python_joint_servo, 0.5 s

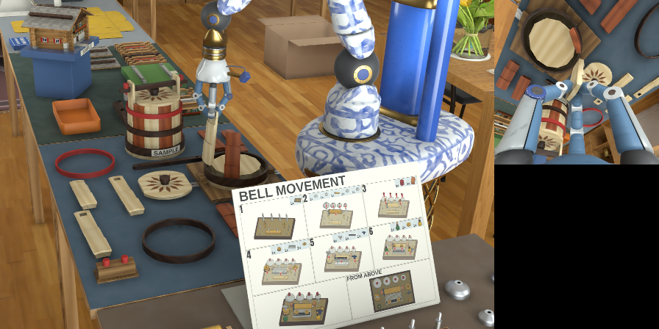R joints 33 12 -14 125 6 42 -42, 316 -251 212, 3 0 -100, 99 -16 3, 7, tips 0 -15 146, 8 6 144, -8 5 144. Torso joints 575. Base. Camera 1390 1041 899, -61 -65 -44, -74 67 4
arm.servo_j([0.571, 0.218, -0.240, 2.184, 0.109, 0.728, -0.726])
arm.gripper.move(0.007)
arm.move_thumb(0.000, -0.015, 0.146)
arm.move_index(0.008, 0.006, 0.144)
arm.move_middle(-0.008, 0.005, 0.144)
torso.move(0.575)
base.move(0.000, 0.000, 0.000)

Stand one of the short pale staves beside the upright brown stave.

arm.servo_j([0.607, 0.212, -0.178, 2.224, 0.111, 0.684, -1.034])
arm.gripper.move(0.000)
arm.move_thumb(0.000, -0.001, 0.139)
arm.move_index(0.009, -0.002, 0.143)
arm.move_middle(-0.008, -0.003, 0.142)
